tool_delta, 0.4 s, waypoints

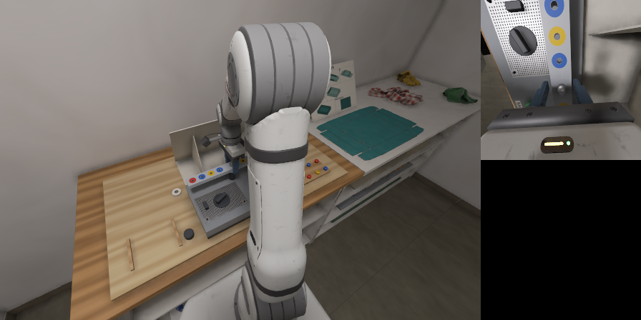R -32 522 519, 0 100 0, -50 0 87, 49. Base. Camera 660, 0 69 73, 100 0 0

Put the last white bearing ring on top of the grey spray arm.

R533493461499497500504 B500500500
